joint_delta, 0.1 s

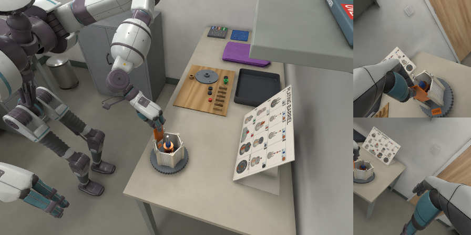R joints 26 66 36 129 72 -98 23, 515 -496 340, 0 0 -100, 100 0 0, 119, tips 21 -14 152, 30 130 154, 6 130 155. L joints 137 20 -120 120 44 -71 101, 674 -74 182, 22 9 -97, -95 23 -19, 0, tips 22 -51 153, 25 -68 155, 9 -56 79. Torso joints 444. Base. Camera 915 -585 844, -20 65 -73, 96 27 -2

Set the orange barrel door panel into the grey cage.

R502502501499502500501500i500500500m500500500 L479495490495475498512500t508467485i507535482m500501501 T499 B500500500
